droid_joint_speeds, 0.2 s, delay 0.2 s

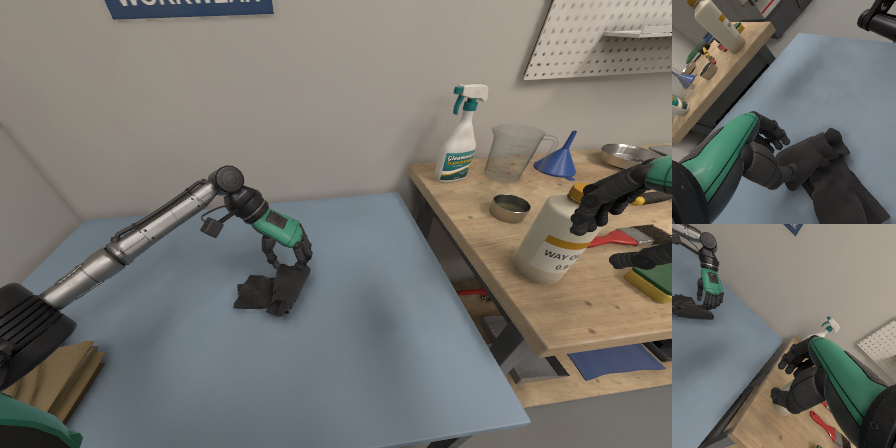R joints 67 96 -40 137 98 -51 12, 411 -213 1112, 21 15 -97, 79 55 26, 30, tips 15 24 124, 21 69 125, 4 69 125, -13 70 122, -28 72 109. L joints 46 52 -37 94 90 -83 -57, 484 234 881, -2 7 -100, -12 99 7, 31, tips 15 -24 124, 21 -70 125, 4 -70 125, -13 -70 122, -28 -72 109. Torso joints 252. Base. Head 14 33. Camera 137 22 1316, 75 20 -63, 24 -97 -3

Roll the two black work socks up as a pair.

[0.00, 0.00, 0.00, 0.01, 0.00, 0.00, 0.01, 0.69, 0.000, 0.000, 0.000, 0.000, 0.000, 0.000, 0.000, 0.000, 0.000, 0.000, 0.000, 0.000, 0.000, 0.000, 0.000, -0.01, -0.08, -0.06, -0.07, -0.07, 0.03, -0.11, 0.67, 0.000, 0.000, 0.000, 0.000, 0.000, 0.000, 0.000, 0.000, 0.000, 0.000, 0.000, 0.000, 0.000, 0.000, 0.000, 0.000, 0.000, 0.000, 0.00, 0.00, 0.00]
